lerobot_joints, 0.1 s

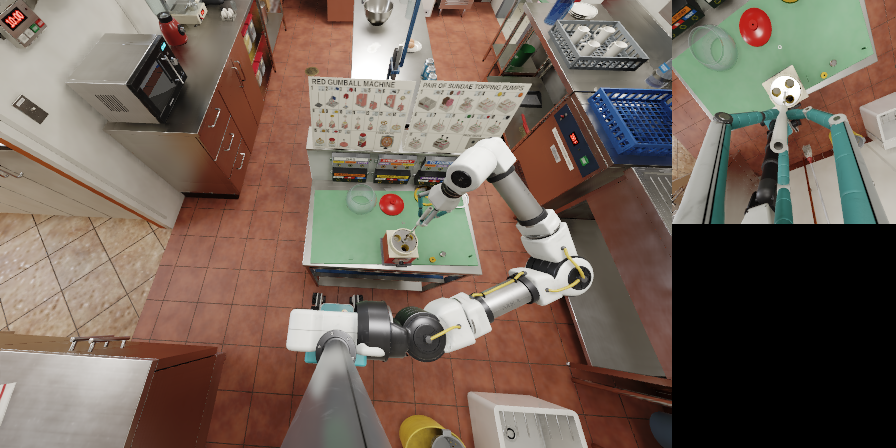R joints 102 69 -73 114 -76 112 14, 383 -291 1310, 4 1 -100, -84 -55 -4, 9, tips 0 -14 199, 9 4 198, -8 4 198. Torso joints 523. Base. Camera 34 -7 2025, 40 3 -92, 6 -100 -1
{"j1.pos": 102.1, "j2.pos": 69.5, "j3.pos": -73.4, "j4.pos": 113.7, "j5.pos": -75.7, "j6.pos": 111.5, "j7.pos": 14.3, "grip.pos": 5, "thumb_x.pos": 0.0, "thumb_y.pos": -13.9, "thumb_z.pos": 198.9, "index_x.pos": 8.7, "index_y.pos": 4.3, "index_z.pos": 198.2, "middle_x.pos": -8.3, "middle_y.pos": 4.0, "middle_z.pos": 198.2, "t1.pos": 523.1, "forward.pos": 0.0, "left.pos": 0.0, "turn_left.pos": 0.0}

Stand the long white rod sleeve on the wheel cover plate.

{"j1.pos": 101.6, "j2.pos": 70.3, "j3.pos": -73.4, "j4.pos": 115.3, "j5.pos": -76.7, "j6.pos": 110.3, "j7.pos": 14.5, "grip.pos": 0, "thumb_x.pos": 0.0, "thumb_y.pos": 2.5, "thumb_z.pos": 193.3, "index_x.pos": -6.6, "index_y.pos": -8.2, "index_z.pos": 190.5, "middle_x.pos": 6.9, "middle_y.pos": -9.6, "middle_z.pos": 190.2, "t1.pos": 523.1, "forward.pos": 0.0, "left.pos": 0.1, "turn_left.pos": 0.0}
